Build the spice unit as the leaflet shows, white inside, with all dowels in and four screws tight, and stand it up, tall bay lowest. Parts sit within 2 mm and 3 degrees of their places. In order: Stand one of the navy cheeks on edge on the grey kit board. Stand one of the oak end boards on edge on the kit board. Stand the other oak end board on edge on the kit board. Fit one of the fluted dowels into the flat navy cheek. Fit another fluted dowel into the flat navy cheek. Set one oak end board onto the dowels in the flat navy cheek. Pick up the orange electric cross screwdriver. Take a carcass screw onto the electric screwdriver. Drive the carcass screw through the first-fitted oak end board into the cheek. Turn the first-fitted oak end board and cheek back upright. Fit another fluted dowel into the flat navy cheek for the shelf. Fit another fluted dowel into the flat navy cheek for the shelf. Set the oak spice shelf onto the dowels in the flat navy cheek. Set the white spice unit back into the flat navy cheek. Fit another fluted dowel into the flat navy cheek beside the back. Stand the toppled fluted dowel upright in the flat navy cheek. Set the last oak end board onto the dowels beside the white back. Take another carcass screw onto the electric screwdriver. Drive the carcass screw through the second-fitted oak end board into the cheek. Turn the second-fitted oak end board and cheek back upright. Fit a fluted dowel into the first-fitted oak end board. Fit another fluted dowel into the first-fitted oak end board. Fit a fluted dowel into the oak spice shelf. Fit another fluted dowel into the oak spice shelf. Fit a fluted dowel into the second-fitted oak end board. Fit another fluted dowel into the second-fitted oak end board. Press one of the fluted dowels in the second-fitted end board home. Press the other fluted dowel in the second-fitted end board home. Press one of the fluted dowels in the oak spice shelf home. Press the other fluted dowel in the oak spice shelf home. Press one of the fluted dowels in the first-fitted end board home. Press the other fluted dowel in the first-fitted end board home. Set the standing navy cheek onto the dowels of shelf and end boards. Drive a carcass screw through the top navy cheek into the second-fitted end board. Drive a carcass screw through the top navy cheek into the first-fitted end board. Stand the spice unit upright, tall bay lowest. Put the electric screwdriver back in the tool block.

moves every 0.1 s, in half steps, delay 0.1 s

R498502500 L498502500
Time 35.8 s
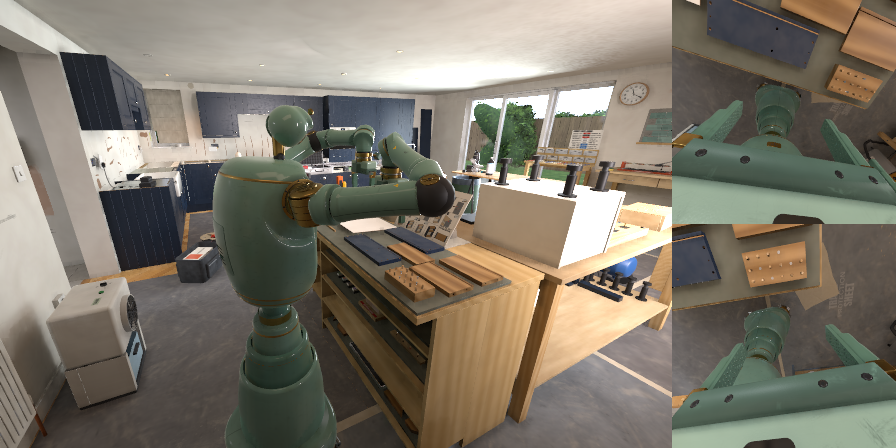C519 R543569468499600500548500412110e552535399 L528563534500600500549500413110e477514585

hold
L498504496498498500500
L499506490492494501500
L499508486488490503500e502508504
L501510482484484503500e498504506
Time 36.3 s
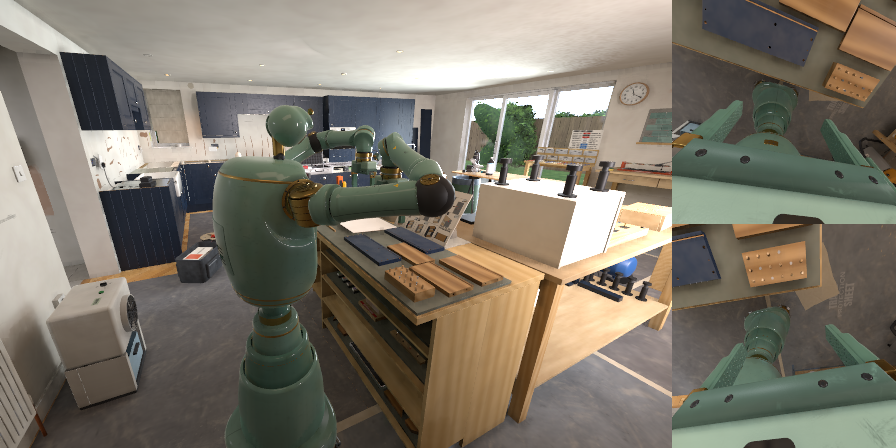C519 R543569468499600500548500412110e552535400 L528563533499600496552497415110e477515585

L502508474478480504500e497510510
L500508468473474508500e499514510
L503506462469470510500e497514512
L505504458463464511500e499520514
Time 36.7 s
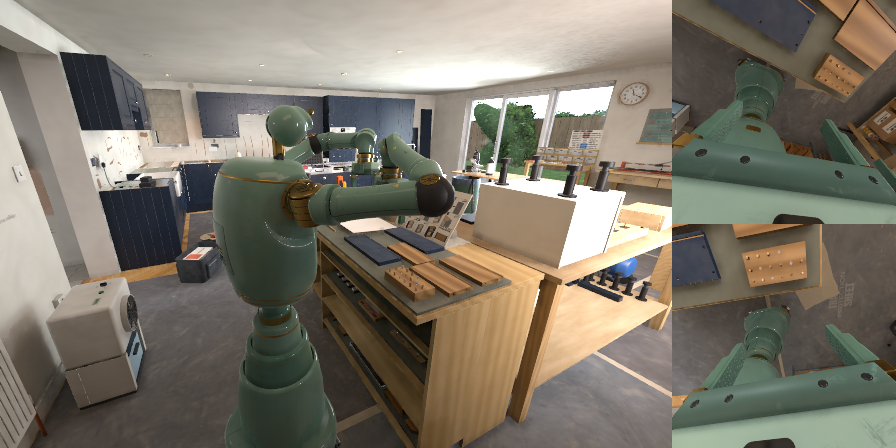C519 R543569468499600500548500412110e552535400 L529565527496598479566487426110e477516587

L509498455457458517500e499528518
L513490453454452523500e497526518
L520482451450446527500e497526518
L527472452445440534500e497534520
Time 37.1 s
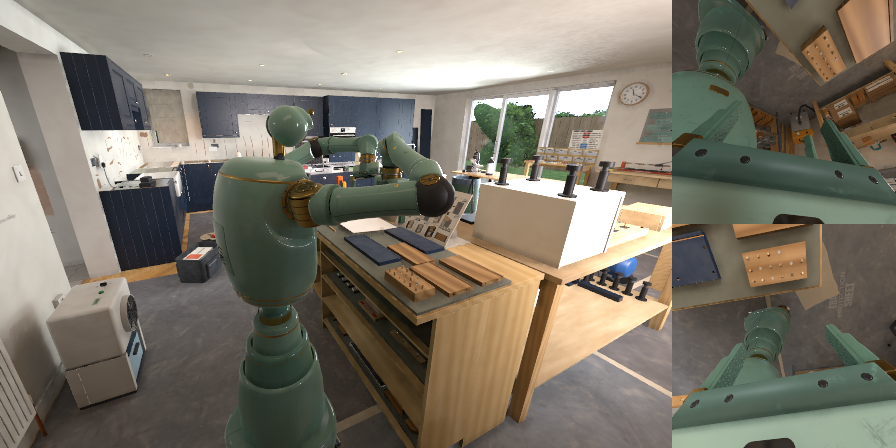C519 R543569468499600500548500412110e552535400 L532563517496585448589479459110e477521590

L537462461441434542500e494536522
L550456469434430549500e494538524
L563450484432428555500e492536522
L576448505427424565500e492542522
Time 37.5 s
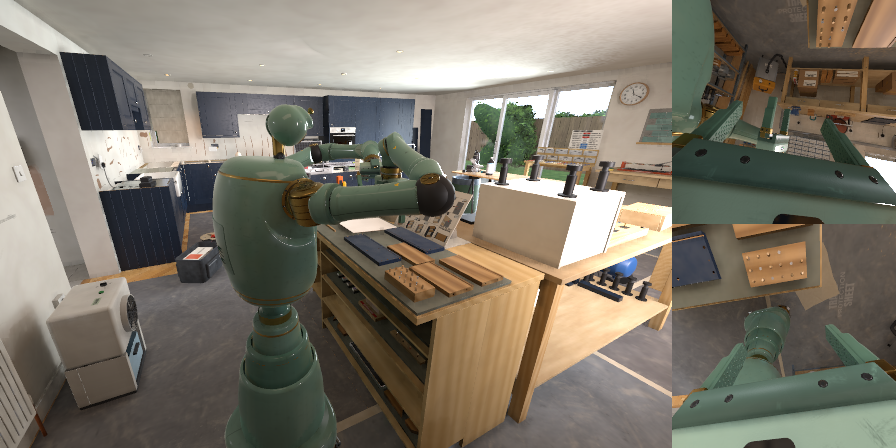C519 R543569468499600500548500412110e552535400 L541554509507554416599505512110e477528594

L590448528423422575500e488544523
L600456555416424580500e484542523
L608474582410424586500e486546521
L612496610405424592500
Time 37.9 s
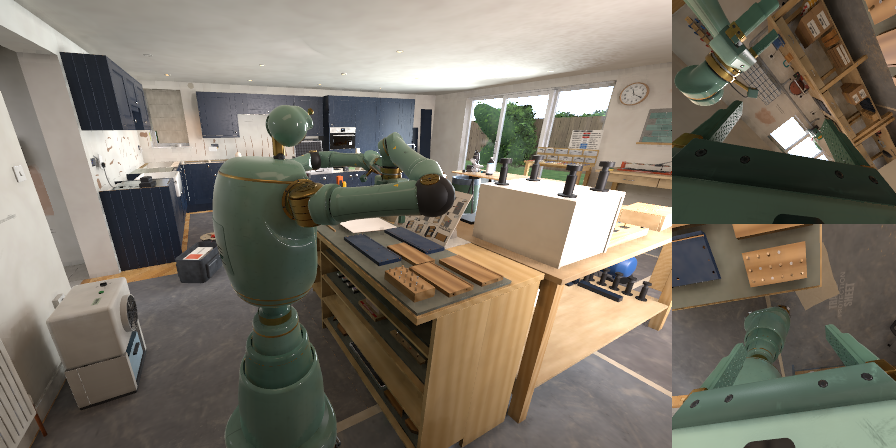C519 R543569468499600500548500412110e552535400 L561543517540514410559572537110e475536598

L609522632401424593500
L596550649397424593500
L579582660393424593500
L557608662393424589500
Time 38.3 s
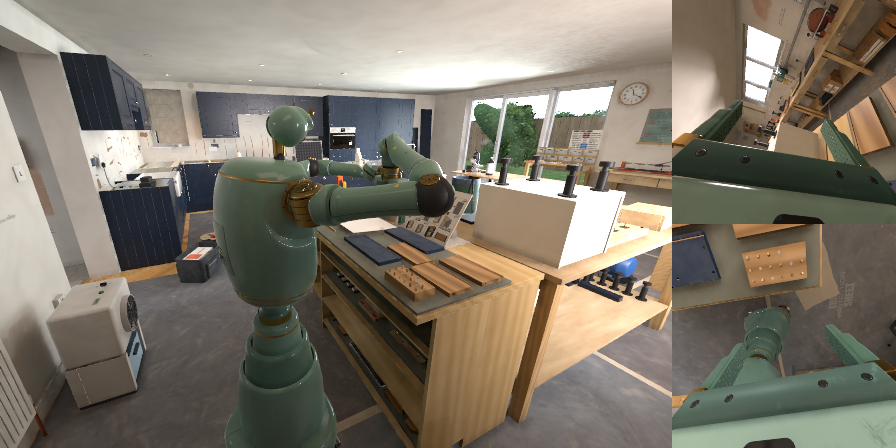C519 R543569468499600500548500412110e552535400 L584550547581500442485597480110e471545602

L533628657394422583500
L508636643398422577500e485536509
L485632623405422569500e490524505
L469616602413422562500e492516503
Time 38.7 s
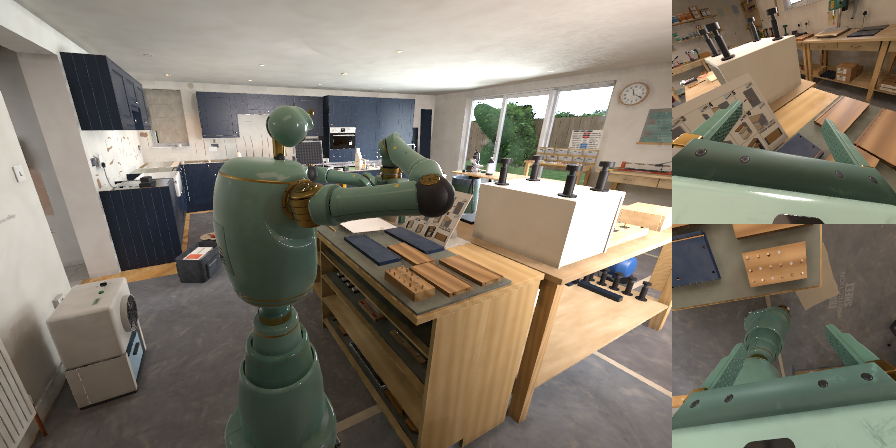C519 R543569468499600500548500412110e552535400 L590576579595528485476534409110e468553604

L456600583422422557500
L447580570430422551500
L442560556441426546500
L439546546445426542500
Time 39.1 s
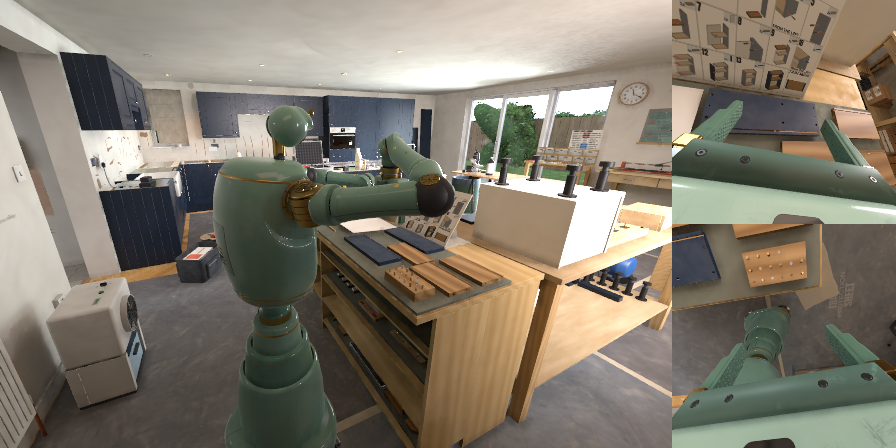C519 R543569468499600500548500412110e552535400 L580596597577563511531478408110e467556605

L437534536451428539500
L436526530457428537500e511468493
L434520525461430535500e511462493
L434512519464432532500e508464495
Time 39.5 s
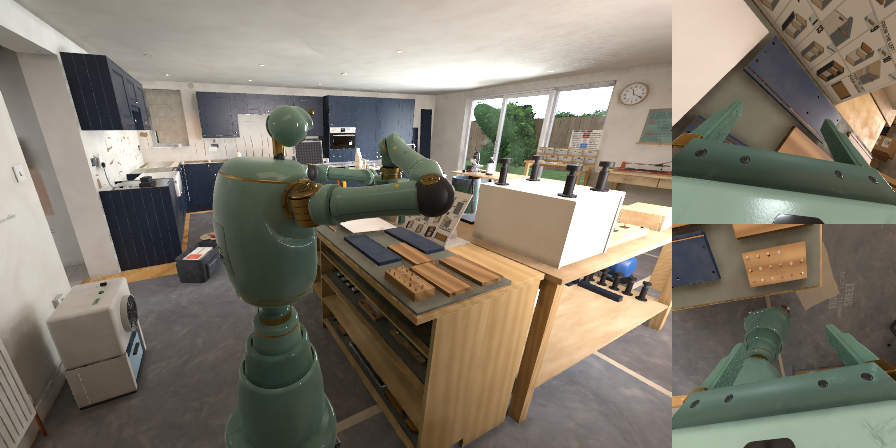C519 R543569468499600500548500412110e552535400 L566603605547586518580467450110e468552604

L437508516468434530500e511466493
L443502514472440526500e511466493
L447496510476446524500e509470493
L453492507480452521500e504472494
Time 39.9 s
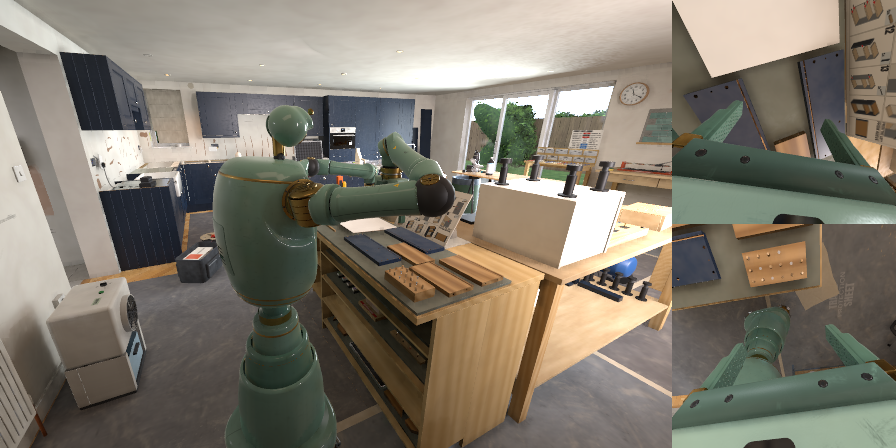C519 R543569468499600500548500412110e552535400 L553604608521597512598479500110e470544603

L460488505483454517500
L468486506487460515500
L472486504489466513500
L478490502491474509500e502482496
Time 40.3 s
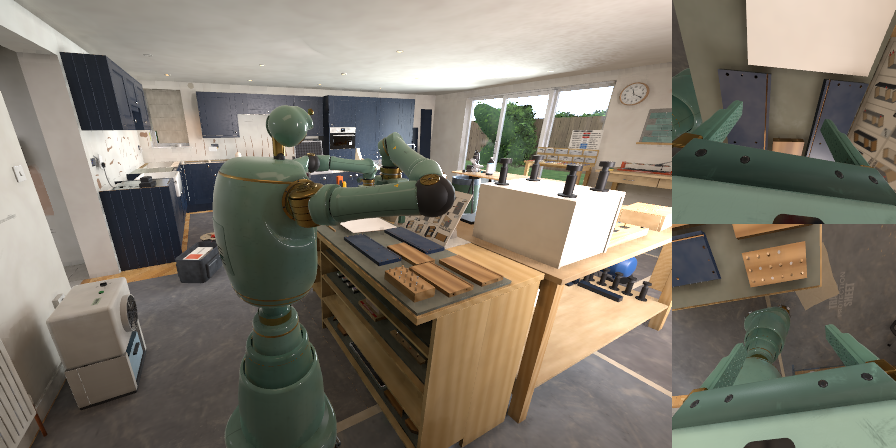C519 R543569468499600500548500412110e552535400 L545601609506600505594493534110e470540602

L482492503493478508500e500482496
L488492501494484506500
L492496499496490504500
L496500500
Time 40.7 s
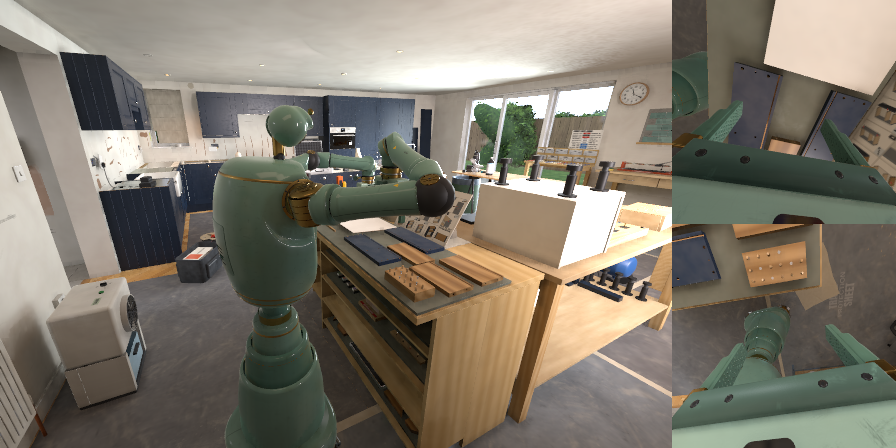C519 R543569468499600500548500412110e552535400 L542598610501600501588499547110e470537602

hold
hold
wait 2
L496504498
L496506498
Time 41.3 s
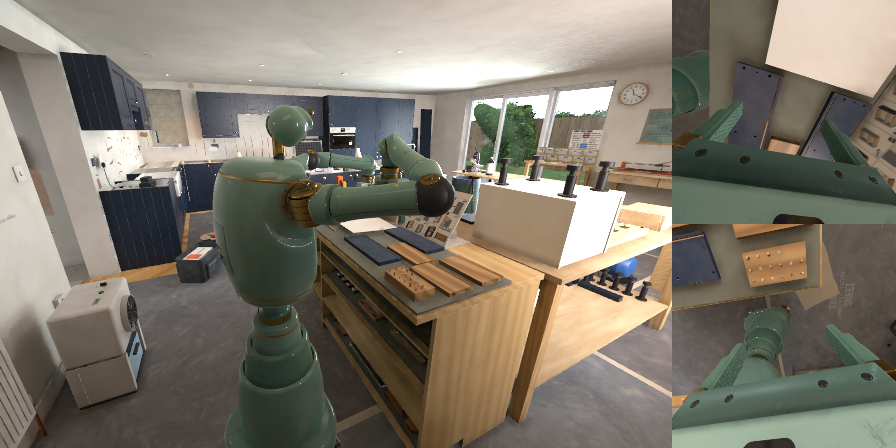C519 R543569468499600500548500412110e552535400 L542598610500600500588500548110e470536601

hold
hold
hold
L498512500500498500460
L498522500500498500460
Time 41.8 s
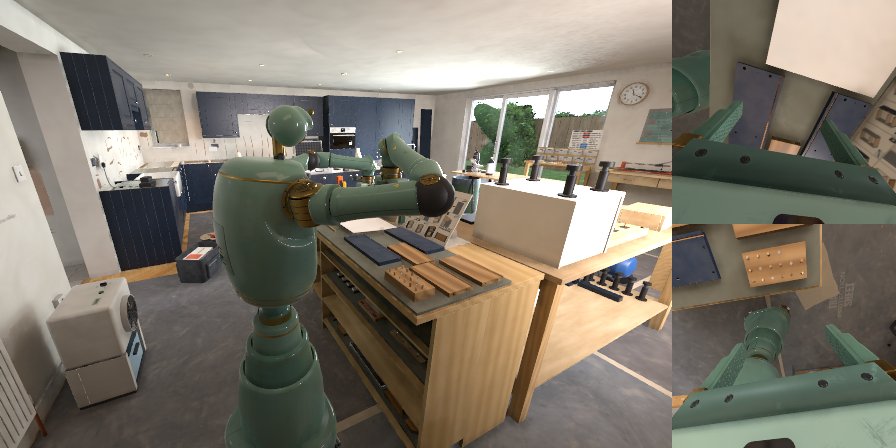C519 R543569468499600500548500412110e552535400 L542599610500600500588500548110e470536602

L500536500500500500460
L500544500500500500479
L498540500
L498528500
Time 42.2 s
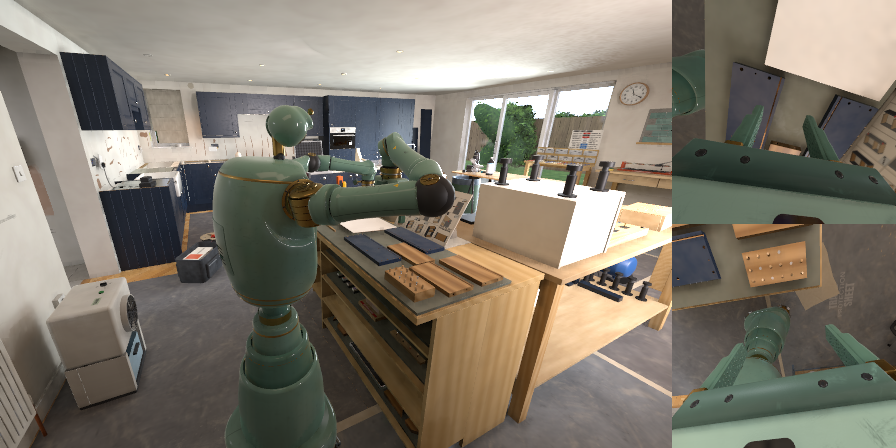C519 R543569468499600500548500412110e552535400 L542605610500600500587500549056e470540602

L498514498
hold
hold
hold
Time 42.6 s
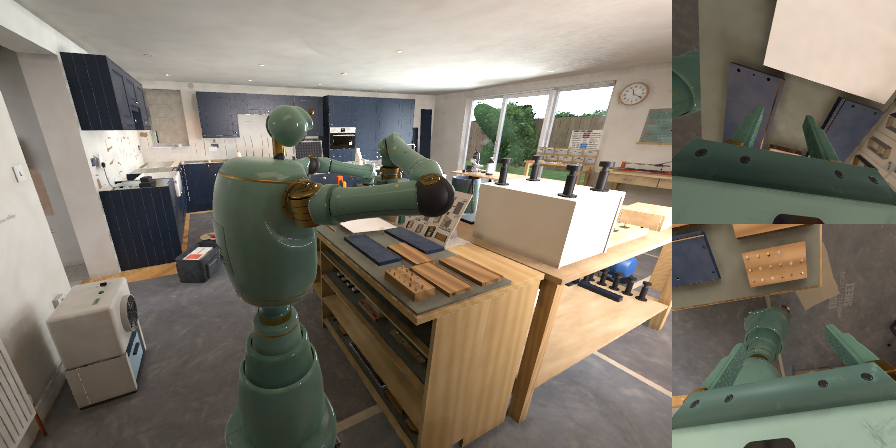C519 R543569468499600500548500412110e552535400 L542608610500600500587500549056e471542602

B501501499
B505505496
L500504502 B511510493
B515514490
B519518488
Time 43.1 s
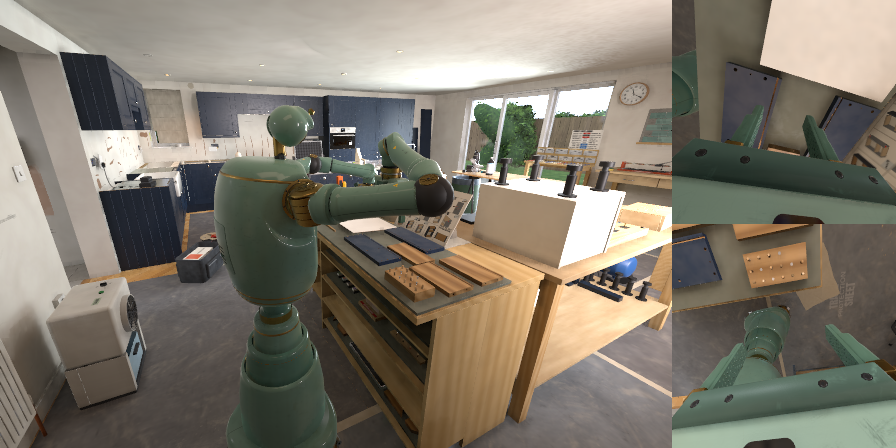C519 R544569469500600500547500412110e552535401 L544608611500600500588500548056e473542605

B521520486
B521520486
B520518487
B516515489
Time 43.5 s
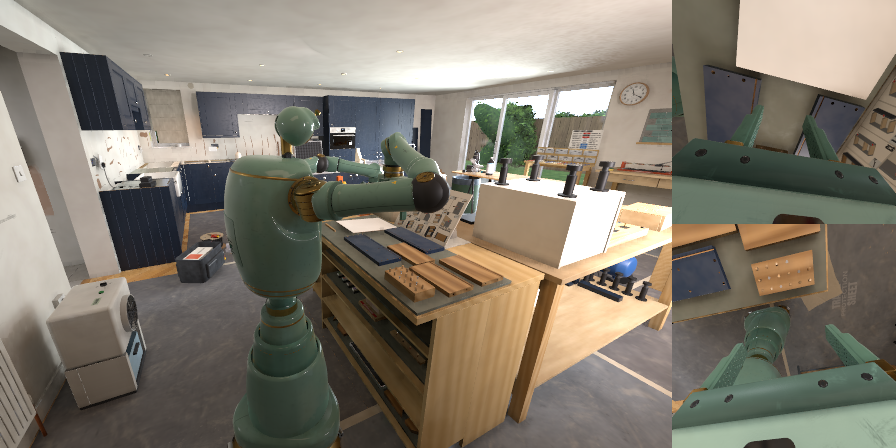C519 R547569477499600500544500410110e552535408 L553608619500600500590500544056e482542615

B512512492
B507507495
hold
hold
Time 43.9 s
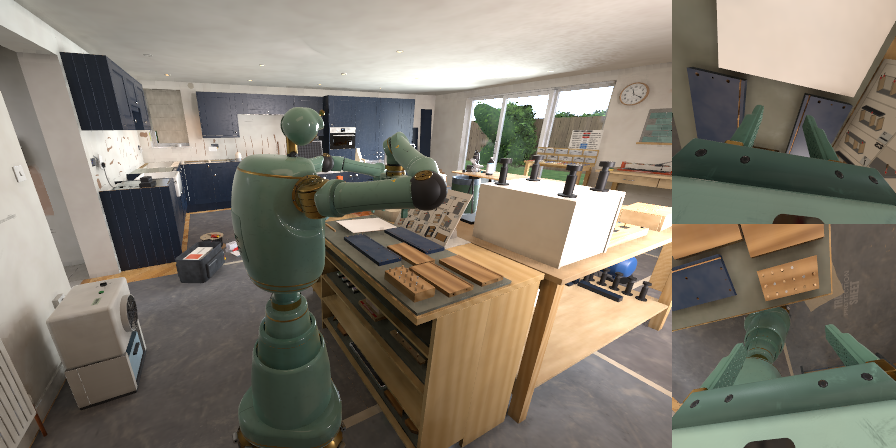C519 R549569482499600500541500409110e553535413 L559609623500600500591500542056e487542621

hold
hold
hold
R500506500 L500506500
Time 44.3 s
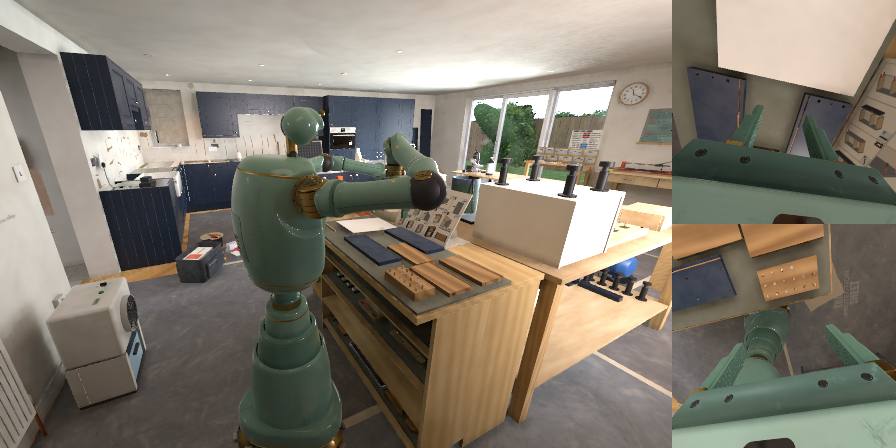C519 R549569481499600500541500409110e553535413 L559608623500600500591500542056e487542621

R500518500e502510500 L500520498e500528506
R500536500e504524498 L500538498e499552512
R502550500e504536498 L500552502e499560514
R502544500e506534498 L500546502e501550512
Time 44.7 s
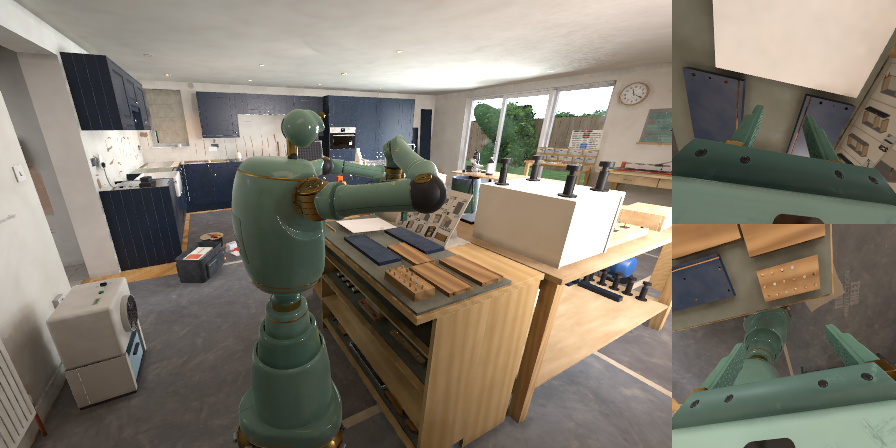C519 R549573482499600500541500409110e553538413 L559613623500600500591500542056e487548622

R498536500500500502500e506530500 L498536500e501538512
R498534498e506530500 L498532500500500500500e501536512
R498538498e508536501 L498538500e501544512
R500536500e508534501 L500536500e501540512
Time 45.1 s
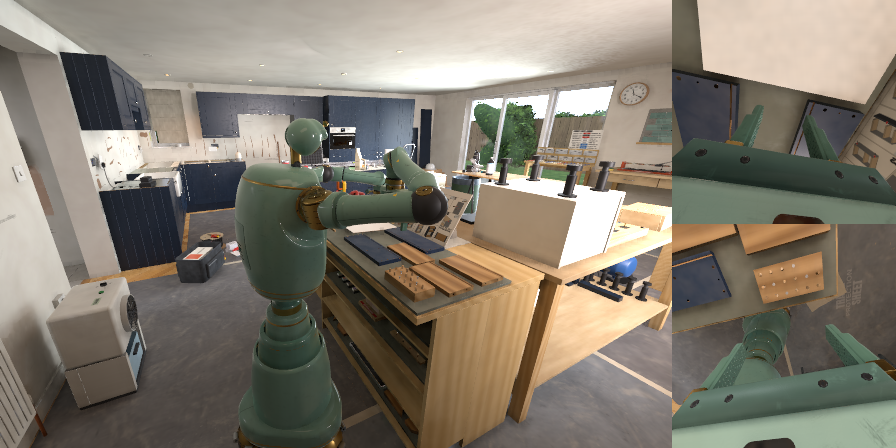C519 R549581482499600500541500409110e554545412 L559621623500600500591500542056e487557624

R500536500e508532503 L500534500e501536512
R498536500e508536503 L498536500e501540514
R496534500500500498500e510536503 L498534500e499542516
R496526498e508532503 L500522500e499534516
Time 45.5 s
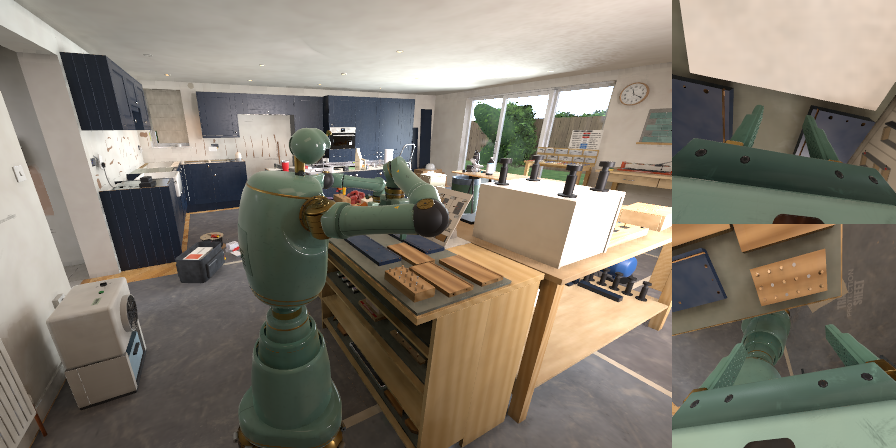C519 R550588482499600500541500409110e556553413 L559628623500600500591500542056e487566627

R496512498 L498508498e499516508
L498500498
hold
L498508500500500500500
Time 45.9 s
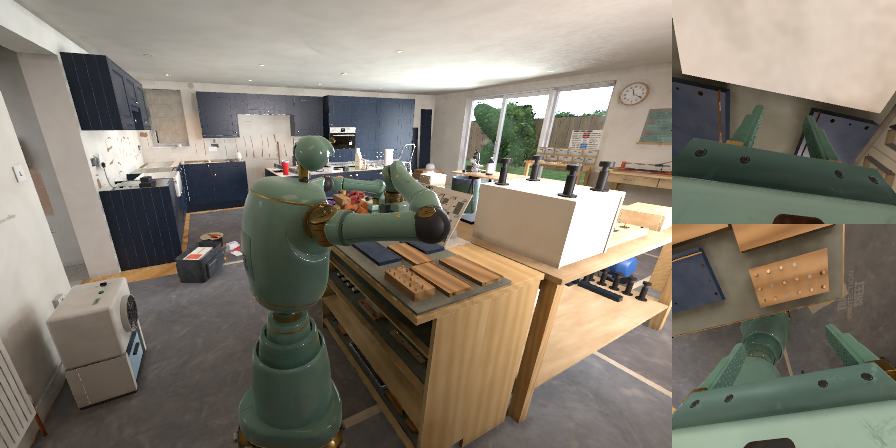C519 R549591482500600500541500409110e557556413 L559630623500600500591500542056e487570629

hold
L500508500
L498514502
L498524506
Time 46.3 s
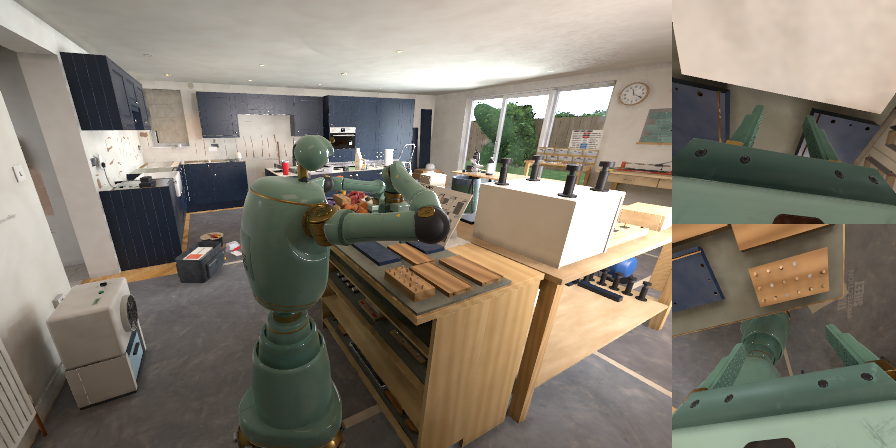C519 R549591482499600500541500409110e557556413 L559631623500600500591500542056e487571629

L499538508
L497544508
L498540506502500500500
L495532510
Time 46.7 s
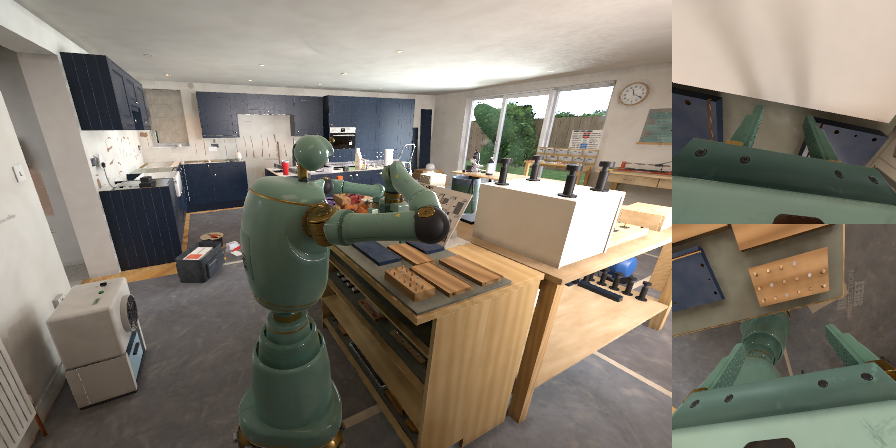C519 R549591482499600500541500409110e557556413 L559638625500600500591500542056e487574629

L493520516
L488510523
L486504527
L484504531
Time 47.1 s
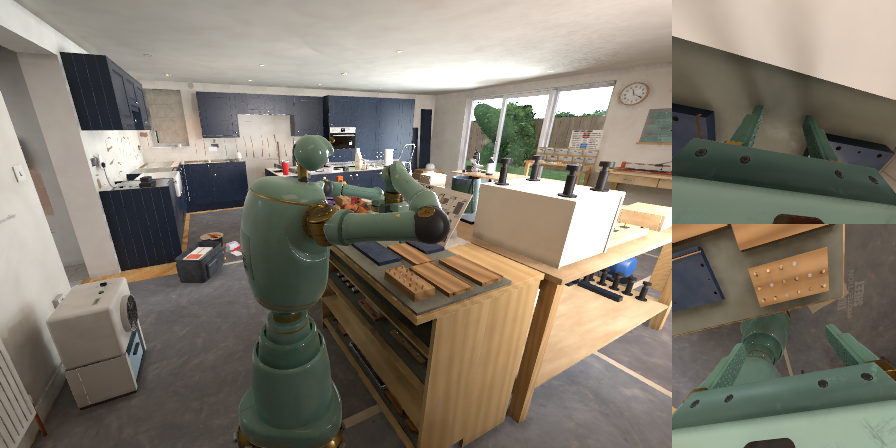C519 R549591481499600500541500409110e557556413 L557642628500600500591500542056e486576630

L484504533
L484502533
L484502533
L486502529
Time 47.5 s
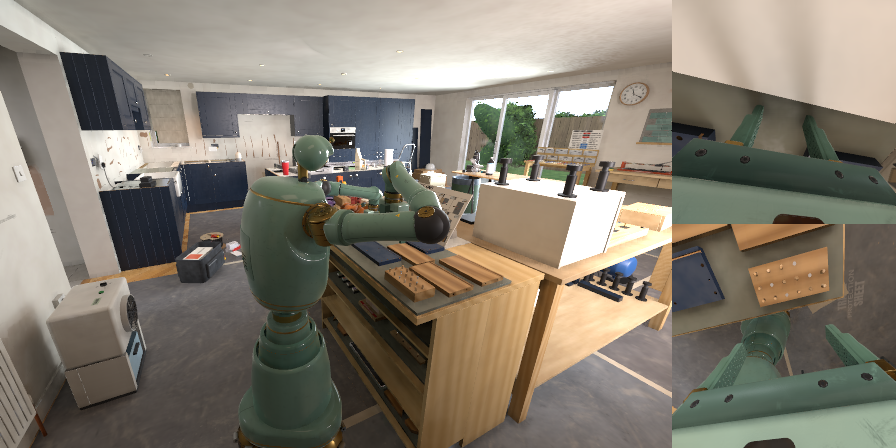C519 R549591481499600500541500409110e557556413 L554642635500600500591500542056e483577632

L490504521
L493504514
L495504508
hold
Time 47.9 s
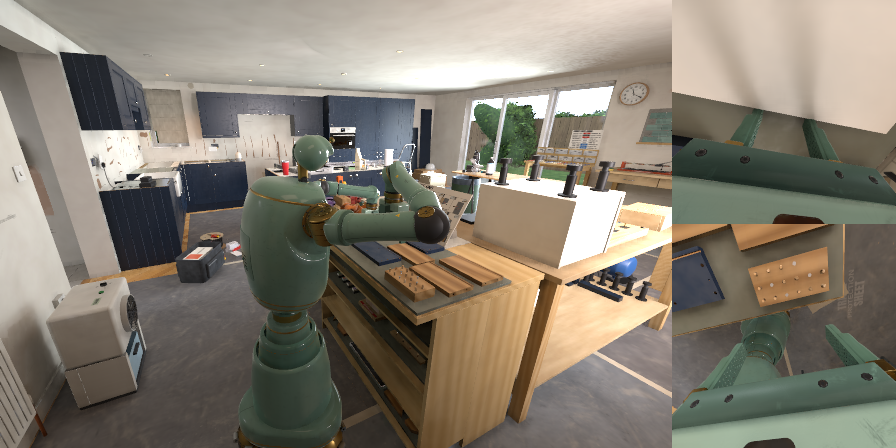C519 R549591481499600500541500409110e557556413 L552642640500600500591500542056e481577633

hold
L498500498
L500492496
L502478494
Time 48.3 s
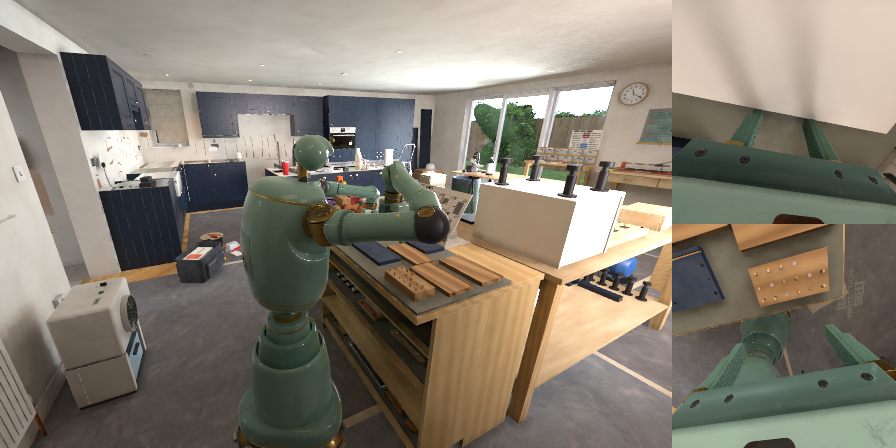C519 R549591481499600500541500409110e557556413 L552642640500600501591500542056e480577633

L503466492
L500466494
L500476496
L500488498
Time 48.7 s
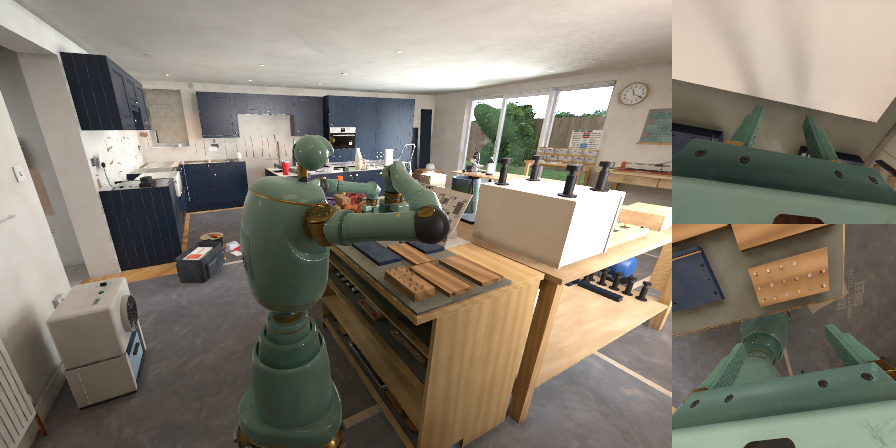C519 R549591481499600500541500409110e557556413 L552635639500600501591500542056e480574633

hold
hold
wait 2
R498502504502502502500
R495502510504504506500
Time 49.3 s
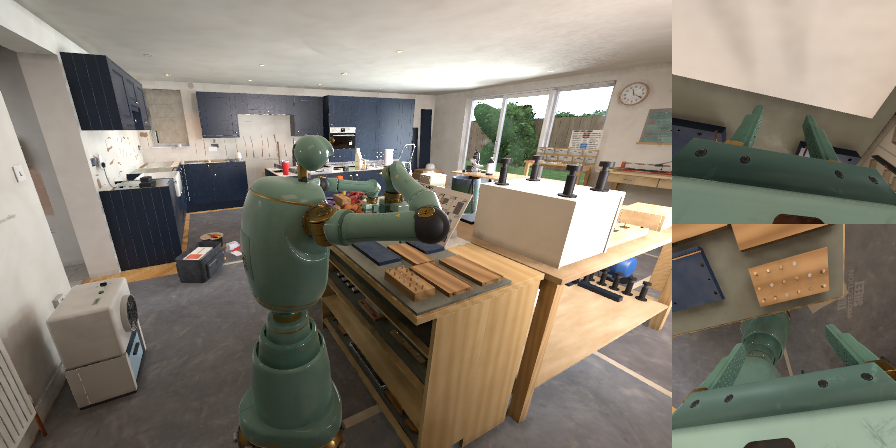C519 R549591481499600500541500409110e557556413 L552633639500600500591500542056e480573633

R491502515505506510500
R488502521507508515500e506502506
R484502529509512521500e506500506
R481498537510516527500e507502509
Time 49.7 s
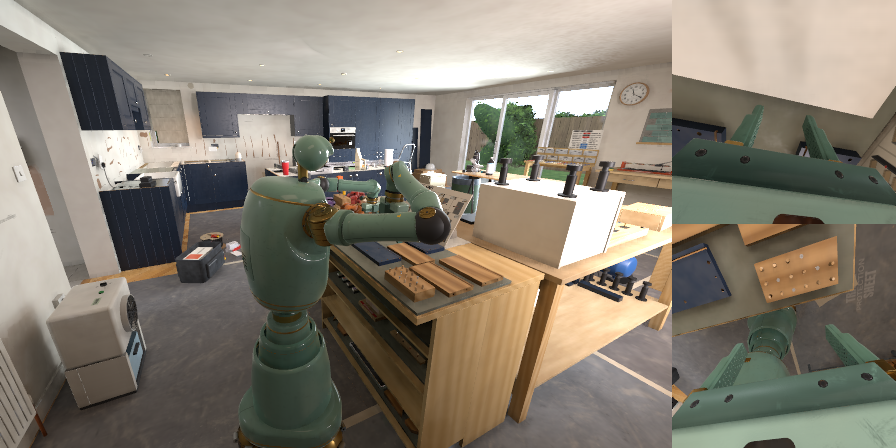C519 R548591485492600504537506407110e558557414 L552633639500600500591500542056e480573633

R477494544512520531500e511508515
R474490552513524537500e511508515
R474484560515530543500e511510517
R475474568515534549500e513510521
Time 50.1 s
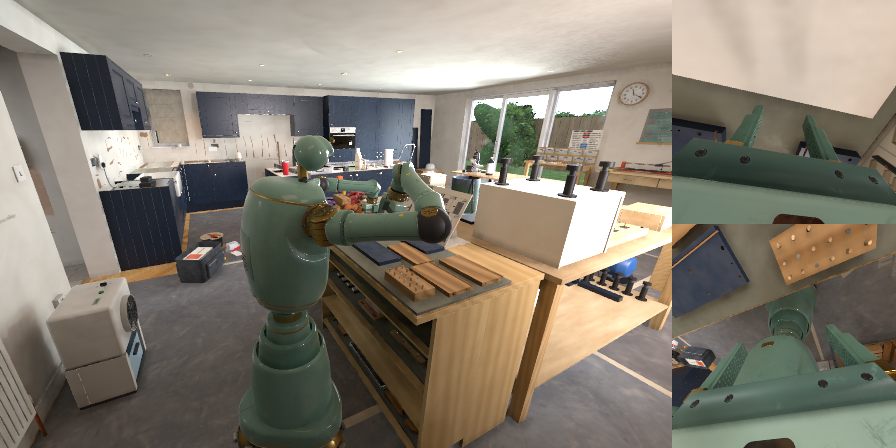C519 R543589495471595515520521404110e560558417 L552633639500600500591500542056e480573633

R477462577512540557500e513508521
R484452583511544565500e513512521
R493442592509550573500e514518525
R509432597506554579500e514518527
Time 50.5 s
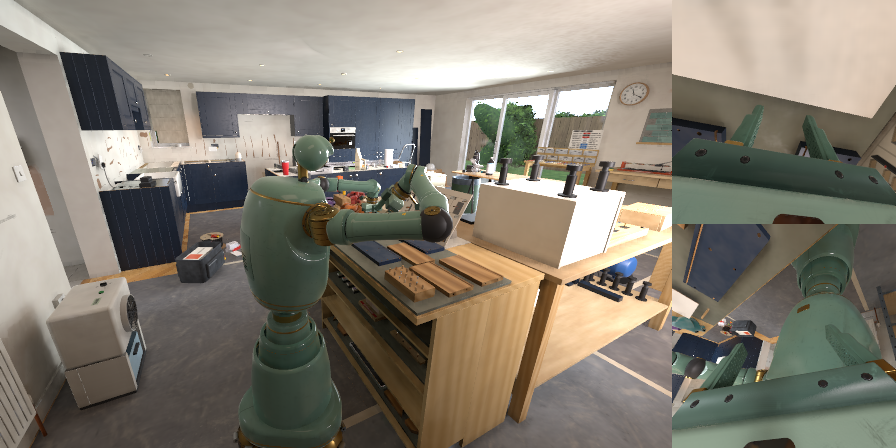C519 R539581511442574535481529406110e563560423 L552633639500600501591500542056e480573633

R529420600502558586500e514520529
R553416602499560594500e514524529
R581416602497560602500e512526527
R607424596494560606500e512526531
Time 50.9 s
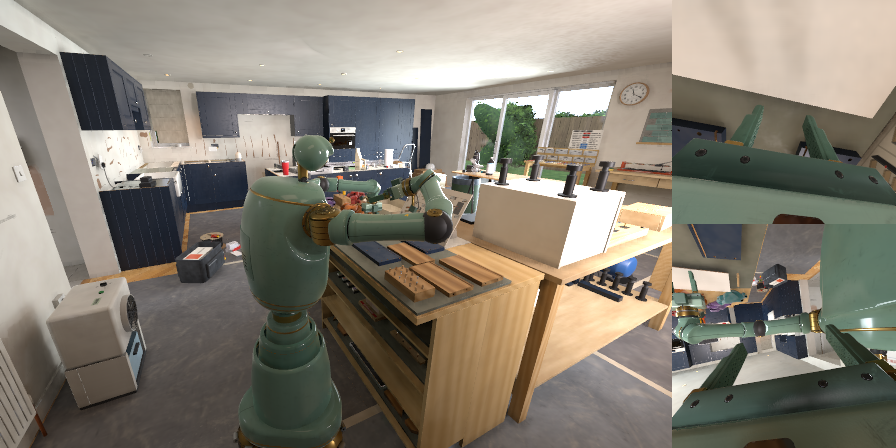C519 R545564533430531564433501426110e566563430 L552633639500600501591500542056e480573633

R634434590494560608500e510524531
R655450579496558608500e510520533
R669468570496558606500e510518535
R674488559497558600500e508514535
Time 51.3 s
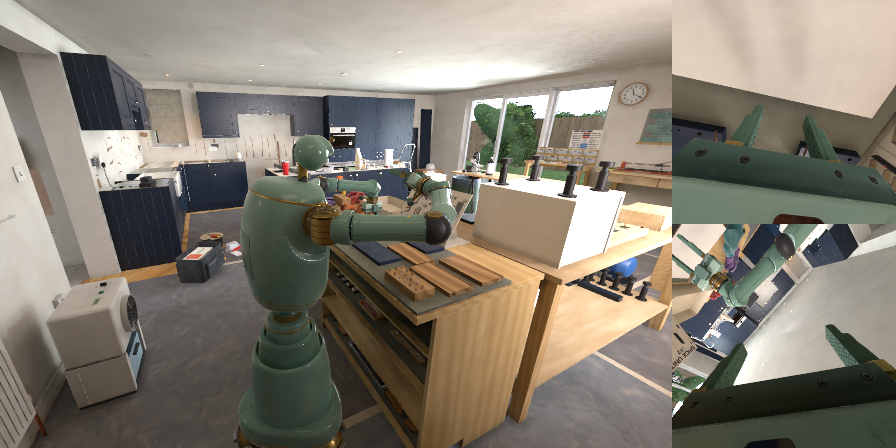C519 R573549552457487589432439458110e569567437 L552633639500600501591500542056e480573633

R673508544498558590500e506508534
R666526534496558584500e505502538 L498502500
R649544525491556576500e503498538
R631558515487554569500
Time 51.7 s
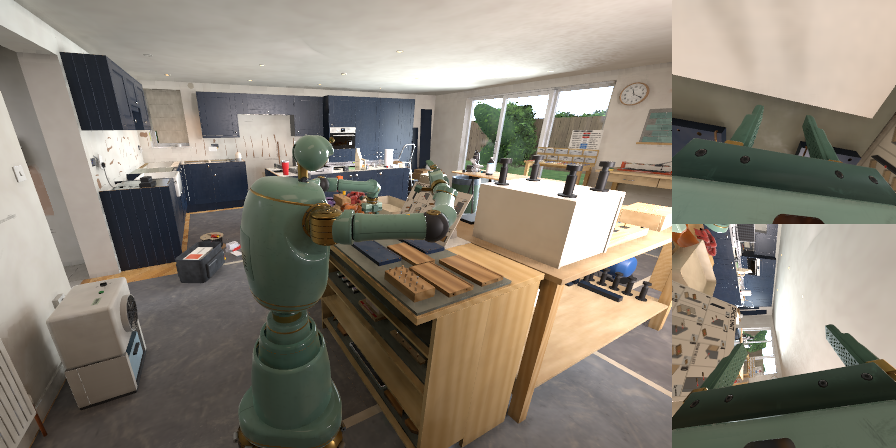C519 R610549563510477597476405480110e570568446 L552633639500600501591500542056e480573633

R606568506483548563500e501492538
R584576500478544561500e499486538
R562582496474538558500e499486540
R539584491474532554500
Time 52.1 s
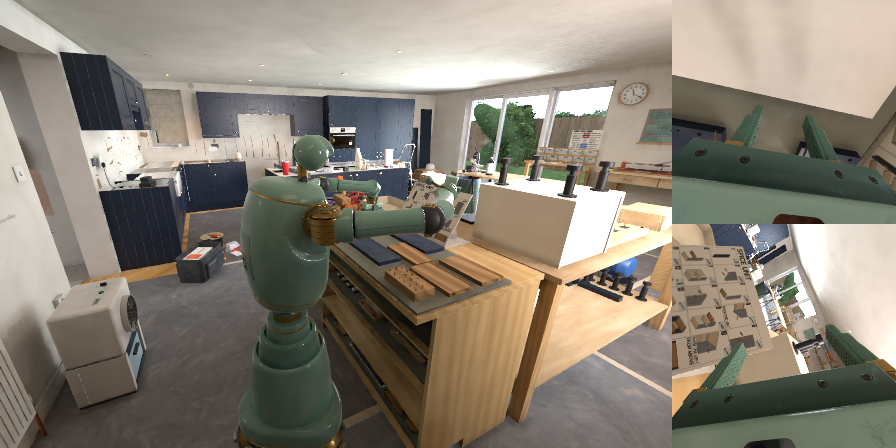C519 R635563565549504587521402493110e571565455 L552633639500600501591500542056e480573633

R523582488474528552500
R507576486475524548500
R491568487475520544500
R481560487477516540500
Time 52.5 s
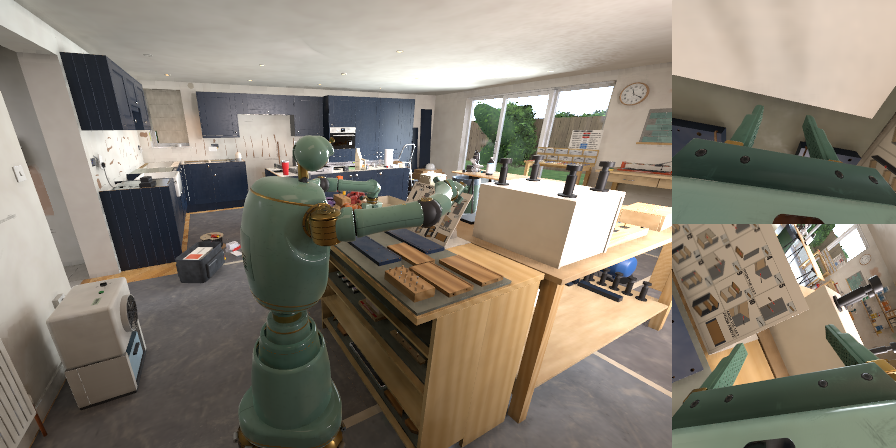C519 R640580563557541572557418502110e570562462 L552633639500600500591500542056e480573634

R475552488479512539500
R471542488481508535500
R469534490484504529500e495486520
R472526492486504523500
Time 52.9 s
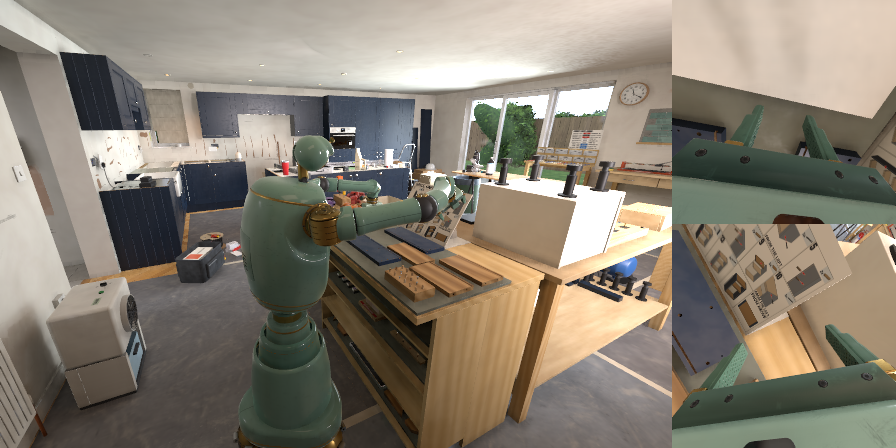C519 R635592560547566559579438507110e569561468 L552633639500600500591500542056e480573634

R474522494489502519500
R478516494491502515500
R484512495493500510500
R490506497496500506500
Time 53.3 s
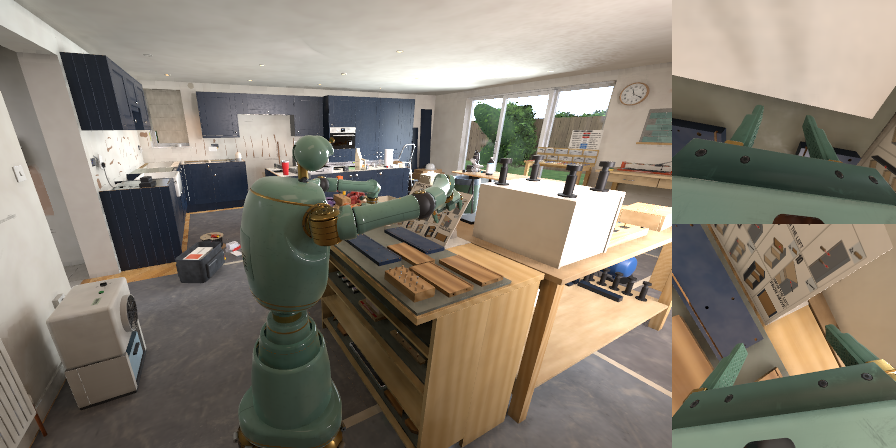C519 R630596559537577552587452509110e568559471 L552633639500600500591500542056e480573634

hold
hold
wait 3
R498504498
R498506498
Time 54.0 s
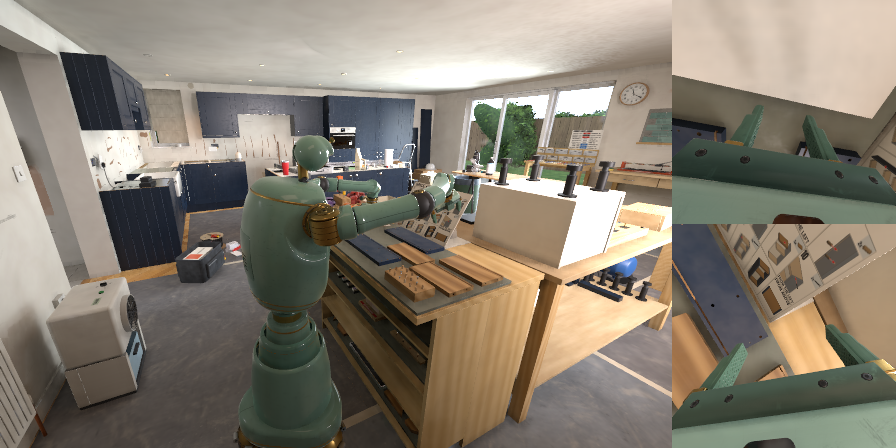C519 R629596559535579550588454510110e568559472 L552633639500600500591500542056e480573634

hold
hold
hold
R498520498500500500460 L520502501499498490460
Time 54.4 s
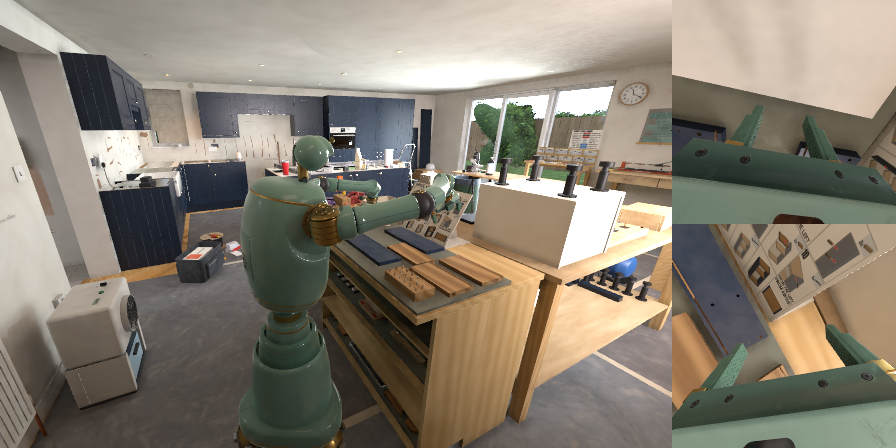C519 R629597558535579550588454510110e568559472 L552633639500600500591500542056e480573634

R500540498500500500460 L546500505496494478460
R500570500502500500460 L580498508491488459465
R500594502e504538496 L607496512488484445500
R500606500 L621494517488482439500
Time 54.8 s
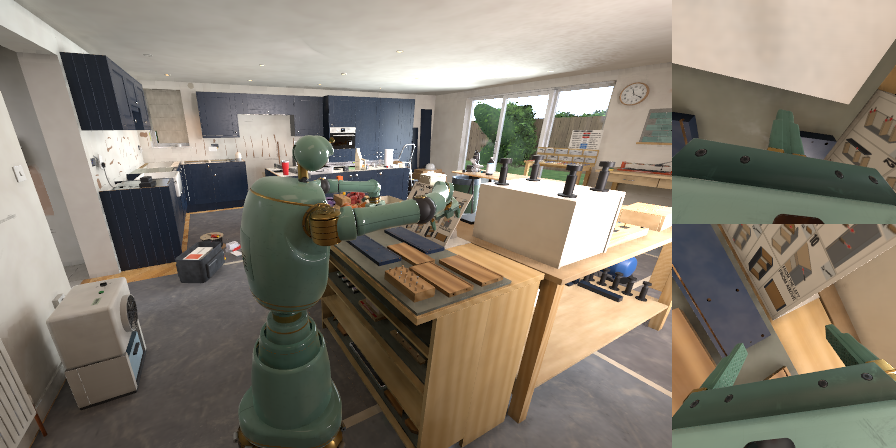C519 R629608558535579551588454510109e569563471 L565633641521598496586483548000e481575633

R500600500500500498460 L619492516490482437500
R500578500500500500460 L591492513492486449500
R498550500500500500460 L559494510494490466500
R496526500500500500470 L530496506497494482500
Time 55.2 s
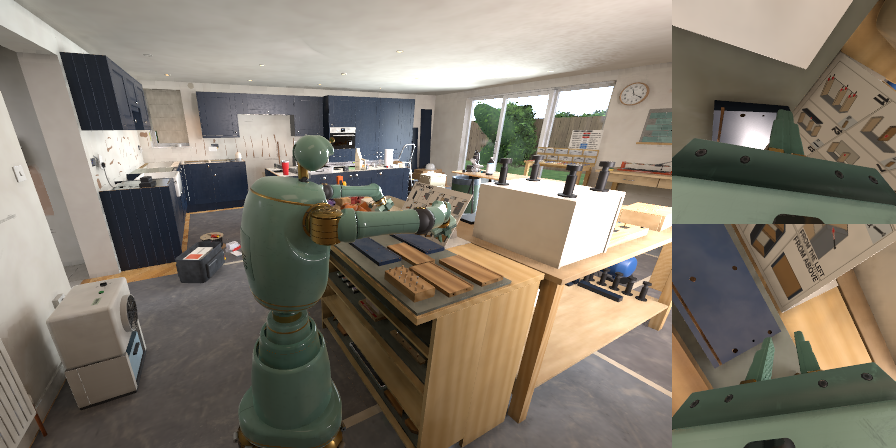C519 R629626559535579550588454510016e569573472 L587631644556582494569457559000e486582629

R498510498
hold
hold
R500516496 L500516498500500498500
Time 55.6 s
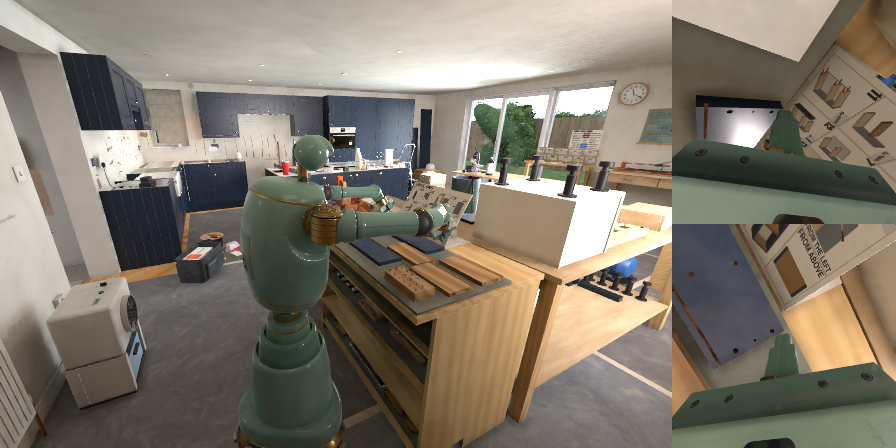C519 R629628558535579550588454510000e569574472 L589630644561579494565455561000e486583629

R503530492 L502526494
R502538494502502500500 L502532494502498498500
R500538496 L500532498
R498538498 L498532500500500500500
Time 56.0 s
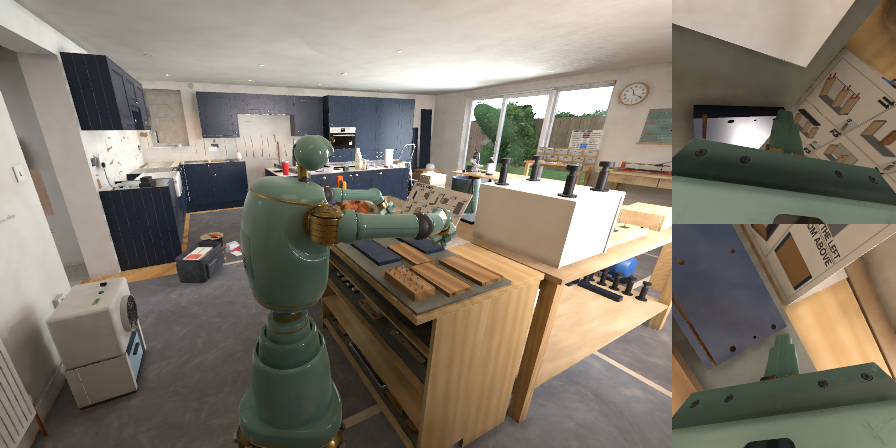C519 R630634557535579551588454509000e569577471 L590635643561579495564453561000e486586628

R498532500 L500528498
R498522502 L500520496
R498512502 L500510494
R498506502 L500504496
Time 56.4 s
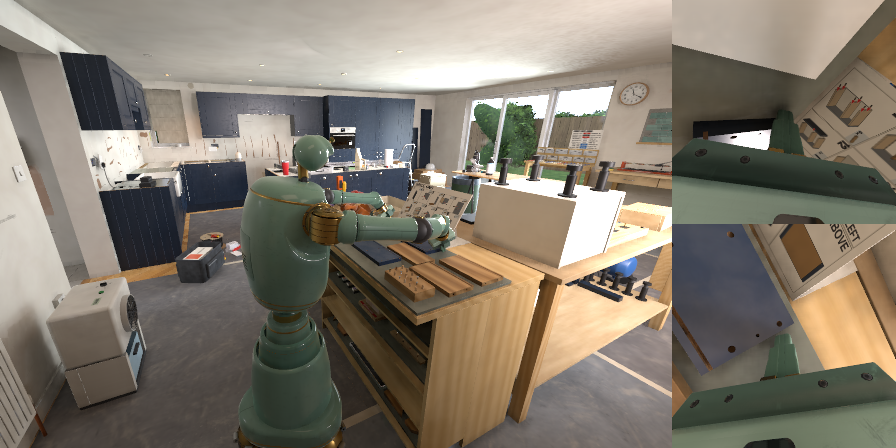C519 R629640558536578551588454509000e569581472 L590640643561579495565454561000e487588627

R498504502 L500502496
R498502502
hold
hold
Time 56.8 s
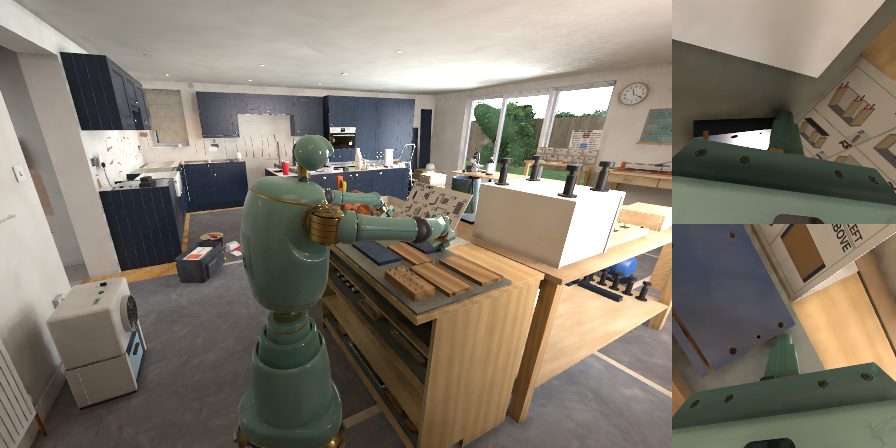C519 R629640558536579551588454509000e568581473 L590640642561579495565454561000e487588627

hold
R498502502 L500504496
R496502506 L502504494
R495502508 L503502492
R495504508 L503502492
